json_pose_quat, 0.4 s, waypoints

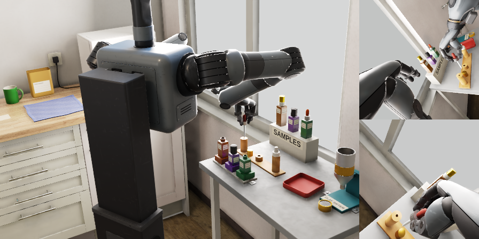R 586 -63 170, 4 -1 -100, 97 -23 4, 15, tips 16 28 123, 25 61 125, 6 60 124, -13 41 60. L 684 171 285, 8 -26 -96, -27 92 -27, 96, tips 17 13 122, 29 -106 123, 6 -107 125, -18 -107 121. Camera -949 -857 898, 74 55 -38, 58 -82 -6
{"right": {"position": [0.586, -0.063, 0.170], "rotation": [0.014, 0.786, 0.618, 0.013], "gripper": 0.015, "thumb": [0.016, 0.028, 0.123], "index": [0.025, 0.061, 0.125], "middle": [0.006, 0.060, 0.124], "ring": [-0.013, 0.041, 0.060]}, "left": {"position": [0.684, 0.171, 0.285], "rotation": [0.020, -0.141, 0.980, -0.136], "gripper": 0.096, "thumb": [0.017, 0.013, 0.122], "index": [0.029, -0.106, 0.123], "middle": [0.006, -0.107, 0.125], "ring": [-0.018, -0.107, 0.121]}}

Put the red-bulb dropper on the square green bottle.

{"right": {"position": [0.529, -0.093, 0.180], "rotation": [0.002, 0.441, 0.897, 0.015], "gripper": 0.001, "thumb": [0.020, 0.055, 0.114], "index": [0.024, 0.046, 0.119], "middle": [0.006, 0.048, 0.119], "ring": [-0.013, 0.042, 0.056]}, "left": {"position": [0.684, 0.170, 0.285], "rotation": [0.021, -0.141, 0.981, -0.135]}}
